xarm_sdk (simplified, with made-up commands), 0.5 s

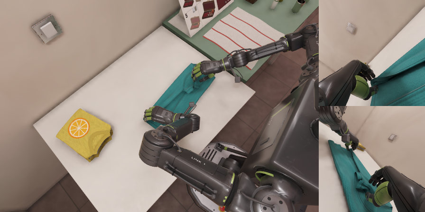R 436 -222 43, 36 30 -89, 69 56 46, 26, tips 15 26 124, 21 67 125, 4 67 125, -13 68 122, -28 70 109. L 518 81 31, 50 29 -82, -84 -6 -53, 22, tips 15 -29 124, 21 -65 125, 4 -65 125, -12 -66 122, -27 -68 109. Base. Camera 249 331 942, 27 -32 -91, -82 -57 -4
right.set_servo_cartesian([435.9, -222.4, 42.7, 152.4, -0.4, 129.1])
right.set_gripper_position(232)
right.move_thumb(14.8, 26.3, 124.1)
right.move_index(21.1, 67.5, 125.2)
right.move_middle(4.1, 67.4, 125.4)
right.move_ring(-12.6, 67.5, 121.5)
right.move_little(-27.9, 69.9, 109.3)
left.set_servo_cartesian([517.6, 81.5, 31.0, -146.9, 12.4, -78.2])
left.set_gripper_position(193)
left.move_thumb(14.8, -28.5, 124.2)
left.move_index(21.2, -65.5, 125.2)
left.move_middle(3.9, -65.0, 125.0)
left.move_ring(-12.3, -65.6, 121.6)
left.move_little(-27.1, -67.8, 109.2)
base.move(0.0, 0.0, 0.0)

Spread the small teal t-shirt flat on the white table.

right.set_servo_cartesian([433.8, -223.4, 63.1, 158.2, -0.5, 123.1])
right.set_gripper_position(202)
right.move_thumb(14.9, 26.1, 124.2)
right.move_index(21.0, 68.1, 125.2)
right.move_middle(4.1, 65.8, 125.4)
right.move_ring(-12.6, 66.5, 121.5)
right.move_little(-27.9, 68.9, 109.3)
left.set_servo_cartesian([516.2, 82.7, 49.9, -154.1, 10.6, -81.6])
left.set_gripper_position(191)
left.move_thumb(15.4, -29.8, 124.2)
left.move_index(21.1, -65.8, 125.2)
left.move_middle(3.9, -65.1, 125.0)
left.move_ring(-12.9, -62.8, 121.6)
left.move_little(-27.9, -64.9, 109.2)
base.move(-0.1, 0.0, 0.0)
